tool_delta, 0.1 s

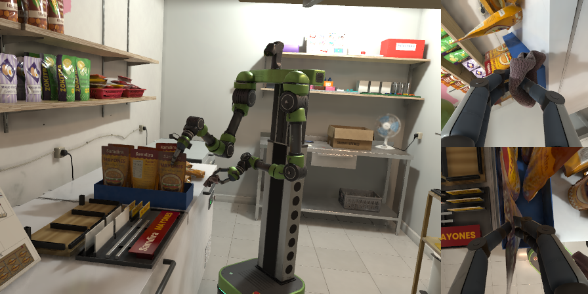R -223 399 1780, -42 91 5, 11 0 99, 0, tips 0 -10 147, 12 2 146, -12 5 147. L -2 525 2009, -96 14 -26, 24 87 -44, 0, tips 0 12 145, 12 -6 147, -12 -5 147. Base. Camera 1477, 1 17 99, 100 -6 0

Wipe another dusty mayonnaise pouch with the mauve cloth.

R506504485500500500500t500521489i500487493m500483492 L497503502505510487499t500478489i500520490m500518491 B500500500
